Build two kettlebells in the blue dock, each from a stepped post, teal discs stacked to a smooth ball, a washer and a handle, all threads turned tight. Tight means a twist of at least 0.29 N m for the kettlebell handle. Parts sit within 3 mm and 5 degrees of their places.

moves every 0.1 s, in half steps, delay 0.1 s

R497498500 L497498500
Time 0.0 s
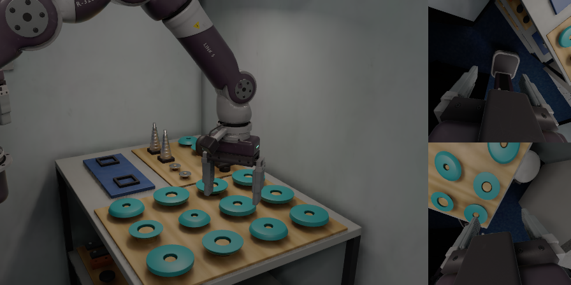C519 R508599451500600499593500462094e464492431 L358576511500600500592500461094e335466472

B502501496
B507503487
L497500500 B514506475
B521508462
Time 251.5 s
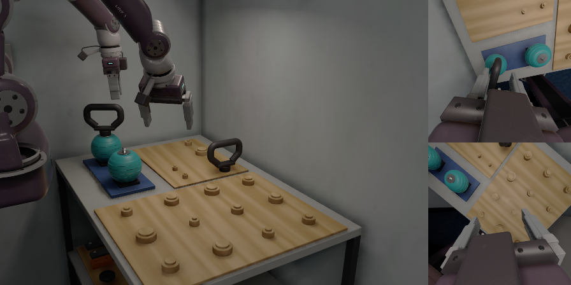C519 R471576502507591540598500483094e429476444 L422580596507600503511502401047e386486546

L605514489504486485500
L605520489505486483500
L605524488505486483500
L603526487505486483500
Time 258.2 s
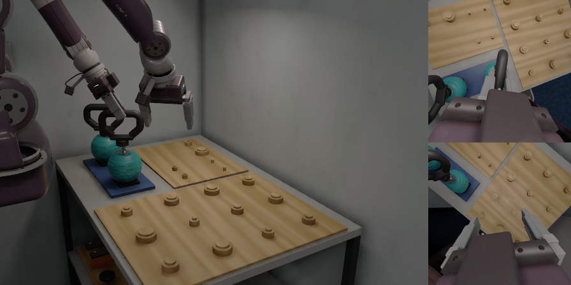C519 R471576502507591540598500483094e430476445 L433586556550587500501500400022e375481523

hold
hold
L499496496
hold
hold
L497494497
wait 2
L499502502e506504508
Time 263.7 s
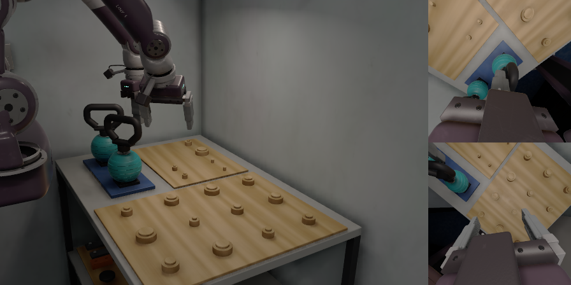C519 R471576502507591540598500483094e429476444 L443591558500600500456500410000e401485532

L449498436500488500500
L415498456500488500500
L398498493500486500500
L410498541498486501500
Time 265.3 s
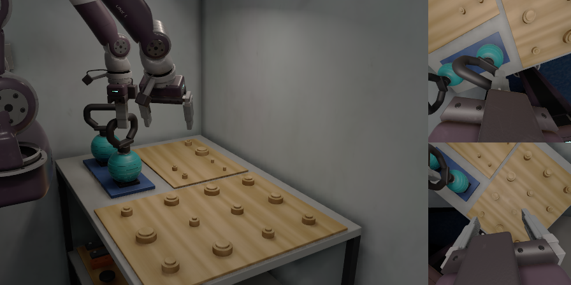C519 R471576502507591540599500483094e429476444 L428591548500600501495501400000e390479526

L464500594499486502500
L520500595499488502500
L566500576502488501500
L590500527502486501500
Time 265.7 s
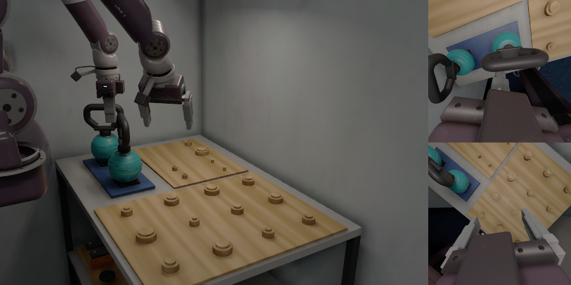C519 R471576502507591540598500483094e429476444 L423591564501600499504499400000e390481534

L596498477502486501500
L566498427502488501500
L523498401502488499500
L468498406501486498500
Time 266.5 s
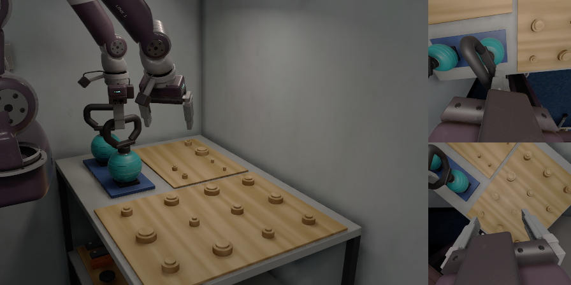C519 R471576502507591540599500483094e429476444 L429592548501600501524501403000e392479526

L486500598499486502500
L540500588501486502500
L580500557502486501500
L596498504502486501500
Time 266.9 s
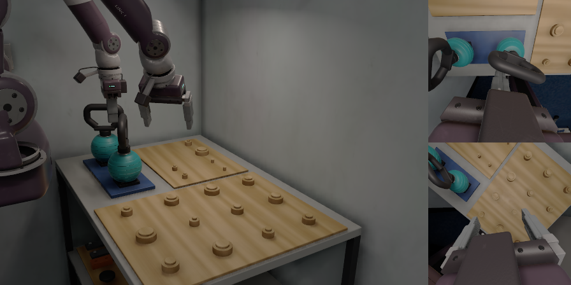C519 R471576502507591540598500483094e429476444 L427592567500600499534499406000e395484537

L587498454502488501500
L549498414502488499500
L502498397501486498500
L446498417501486498500
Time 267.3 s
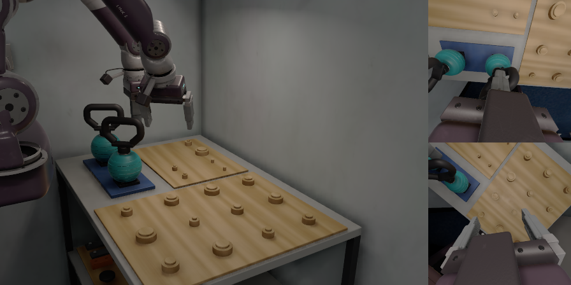C519 R471576502507591540598500483094e429476444 L441592556499600500544501410000e400484529

L409498452499488498500
L399500503498488499500
L417498554498486501500
L462500587499486502500
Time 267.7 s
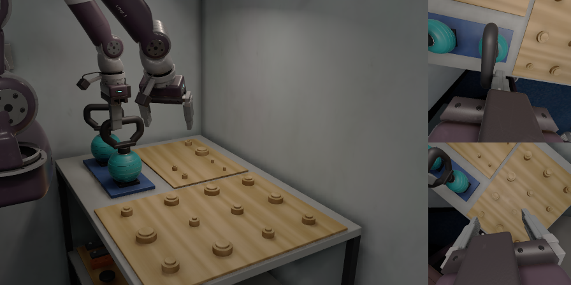C519 R471576502507591540599500483094e429476444 L427592549501600501551500414000e391479526

L506500599499486502500
L545502579501486502500
L566500547502488501500
L560498516502488501500
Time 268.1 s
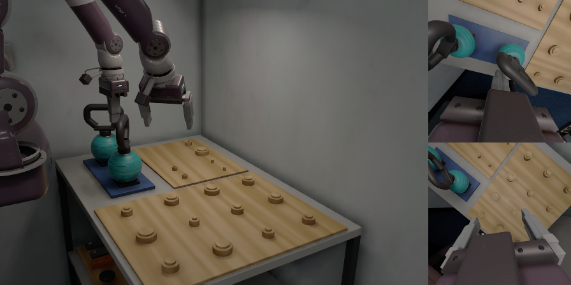C519 R471576502507591540598500483094e429476444 L428592568500600499561499421000e395484538

L542498497502488499500
L522498494502492499500
hold
hold
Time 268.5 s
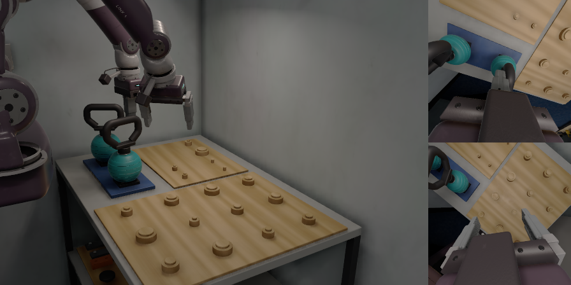C519 R471576502507591540598500483094e429476444 L436592569500600500566500425000e398486538

hold
hold
L496476499
L491456495
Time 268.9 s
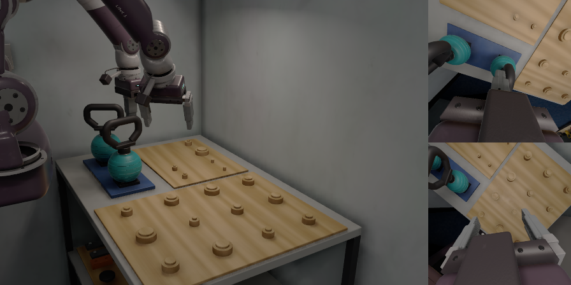C519 R471576502507591540598500483094e429476444 L436592569500600500566500425000e398486538

L486454475
L483466456500500500540
L483482448500500500540
L485494450500500500533
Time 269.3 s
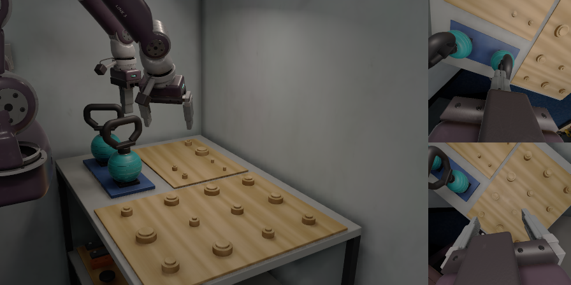C519 R471576502507591540598500483094e429476444 L433584564500600501566500425015e393480532

L490500470
L496500491
hold
hold
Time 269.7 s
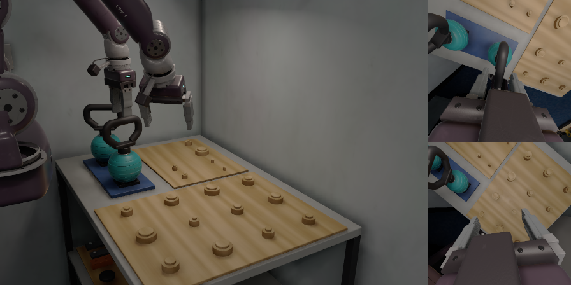C519 R471576502507591540598500483094e429476445 L431584558500600501566500425048e391478529

L499498498
hold
hold
hold
L497514497500496500500
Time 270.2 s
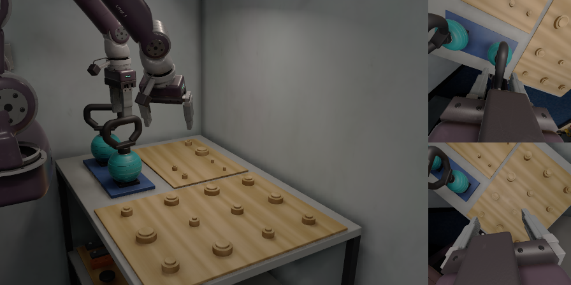C519 R471576502507591540598500483094e429476444 L431584558500600500566500425048e391478529

L496530493500494500500
L496536493500494500500
L497534497
L498520499500500500500
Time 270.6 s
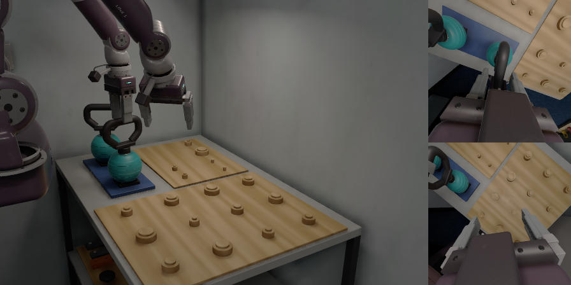C519 R471576502507591540598500483094e429476444 L431590557500600500569500427048e394481531

hold
hold
L499498498500500500466
hold
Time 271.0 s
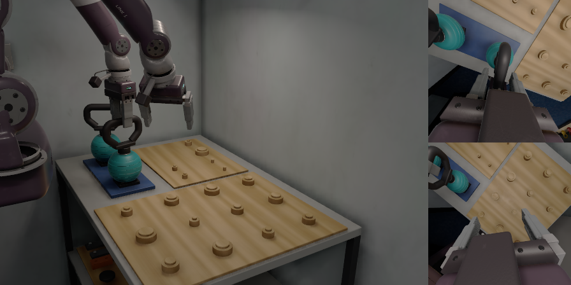C519 R471576502507591540598500483094e429476444 L431592557500600500569500427048e395481531

hold
L498498499
hold
hold
L498498499500520500500
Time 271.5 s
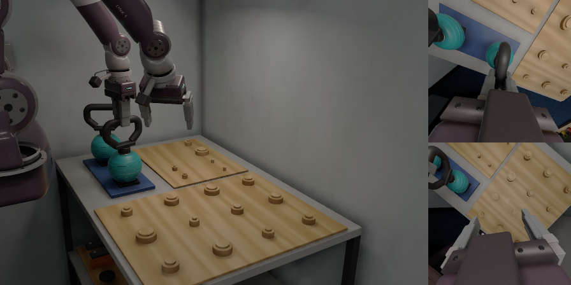C519 R471576502507591540598500483094e429476444 L431592557500600500569500427022e395482531

L498498499500540500500
L498498499501556498500
L498498499501566498500
L498498499500564500500
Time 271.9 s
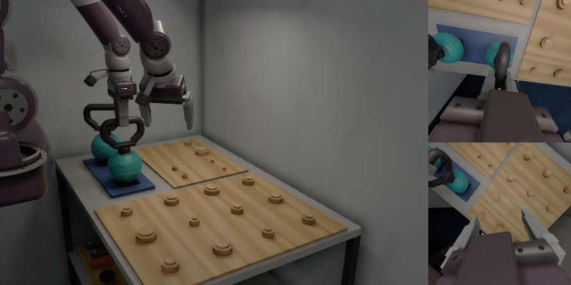C519 R471576502507591540598500483094e429476444 L431592557500600500535500406022e395482531

L498498499500558500500
L498498499500548500500
L498498499500540500500
L498498499500536500500
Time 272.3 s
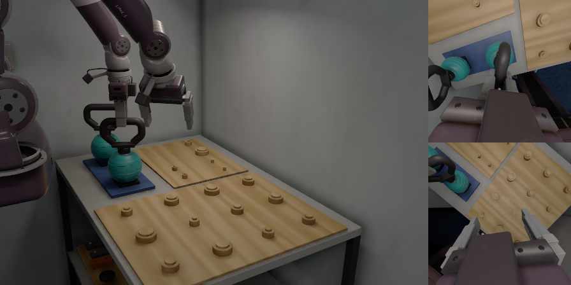C519 R471576502507591540598500483094e429476444 L431592557500600500497500400022e395482531

L498498499500536500500
L498498499500536500500
L498498499500536500500
L498498499501538498500
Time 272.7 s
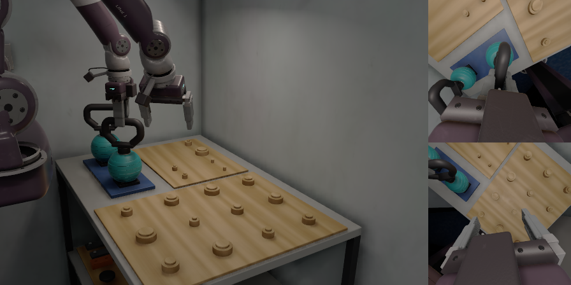C519 R471576502507591540598500483094e429476444 L431592557500600500475500403022e395482531

L498498499501538498500
L498498499500530500500
L498498499500520500500
L498498499500498500500
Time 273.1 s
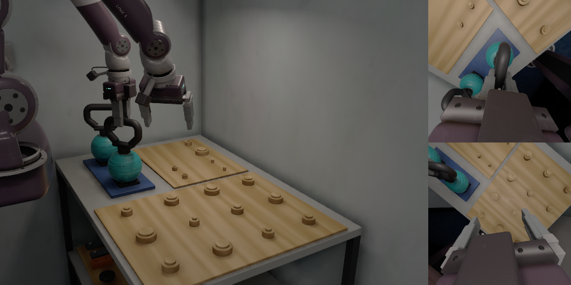C519 R471576502507591540598500483094e429476444 L431592557500600500454499411022e395482531

hold
hold
hold
hold
L498498499500498500521
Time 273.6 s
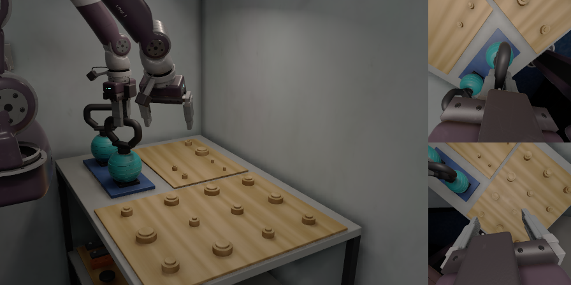C519 R471576502507591540598500483094e429476444 L431592557500600499455499411022e395482531

hold
hold
L499498498500498500500
L499496498500498500507
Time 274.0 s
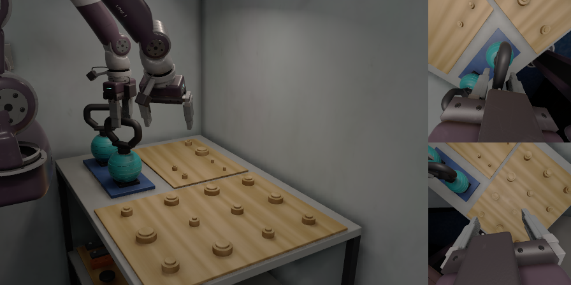C519 R471576502507591540598500483094e429476444 L431592557500600499455499410043e395482531

L499482498
L497464497500500500516
L488444492
L473432484500500500519
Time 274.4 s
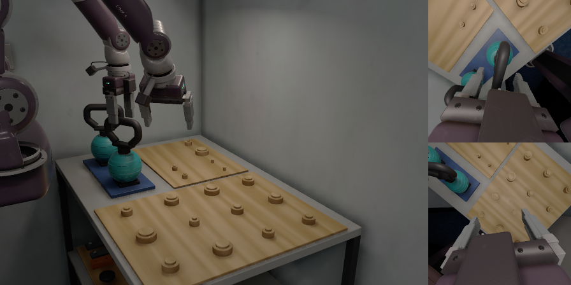C519 R471576502507591540598500483094e429476444 L430585557500600500456499410066e391478529

L452442470
L436460460500500500508
Re500502500 L442476463e455468469
L456484473
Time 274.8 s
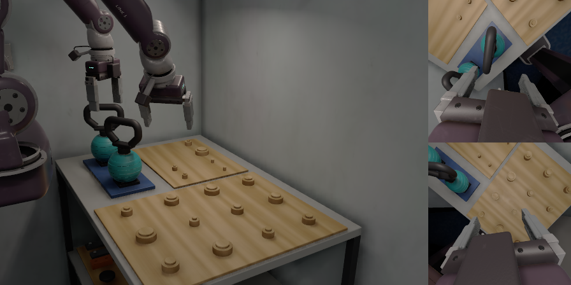C519 R471576502507591540599500483094e429476444 L420576551501600500456501410093e380472522

L475492485
hold
hold
hold
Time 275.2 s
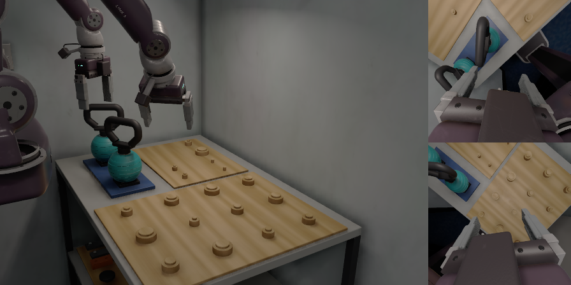C519 R471576502507591540598500483094e429476444 L416575548500600500456500410093e376469519

hold
hold
hold
hold
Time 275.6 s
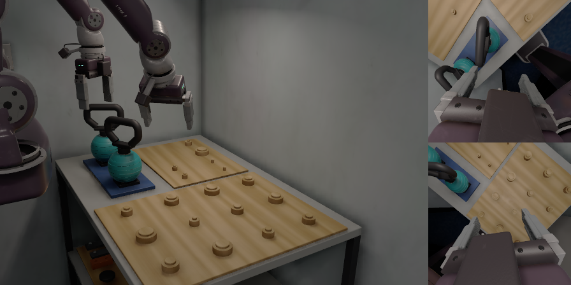C519 R471576502507591540598500483094e429476444 L416575548500600500456500410093e376469519

hold
hold
hold
hold
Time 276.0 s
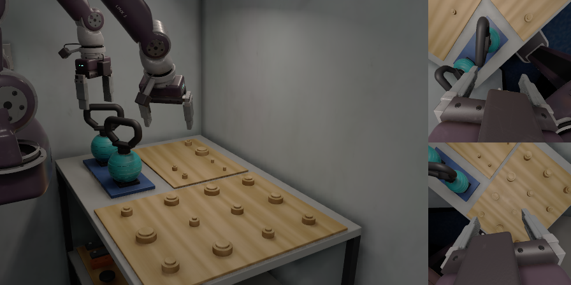C519 R471576502507591540598500483094e429476444 L416575548500600500456500410093e376469519

done
